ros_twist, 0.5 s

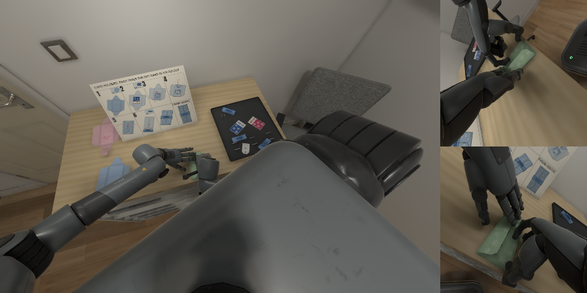R 351 -123 872, -12 12 -99, 90 -41 -16, 33, tips 17 12 111, 27 79 112, 6 44 75, -13 40 66. L 468 -26 887, 36 16 -92, 26 93 26, 48, tips 71 -87 87, 34 -147 91, 6 -156 97, -22 -148 92. Base. Camera 100 -38 1616, 36 -27 -89, -61 -79 0

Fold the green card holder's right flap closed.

right_twist: {linear: {x: 0.000, y: 0.000, z: 0.000}, angular: {x: 0.00, y: 0.00, z: 0.00}}
right_gripper: {position: 0.035}
right_thumb: {thumb_x: 0.000, thumb_y: 0.000, thumb_z: 0.000}
right_index: {index_x: 0.000, index_y: 0.003, index_z: 0.000}
right_middle: {middle_x: 0.000, middle_y: 0.000, middle_z: 0.000}
right_ring: {ring_x: 0.000, ring_y: 0.000, ring_z: 0.000}
left_twist: {linear: {x: 0.001, y: -0.001, z: -0.021}, angular: {x: 0.00, y: 0.00, z: -0.02}}
left_gripper: {position: 0.047}
left_thumb: {thumb_x: 0.000, thumb_y: 0.000, thumb_z: 0.000}
left_index: {index_x: 0.001, index_y: 0.003, index_z: 0.003}
left_middle: {middle_x: 0.000, middle_y: 0.000, middle_z: 0.000}
left_ring: {ring_x: 0.000, ring_y: 0.000, ring_z: 0.000}
cmd_vel: {linear: {x: 0.000, y: 0.000}, angular: {z: 0.000}}
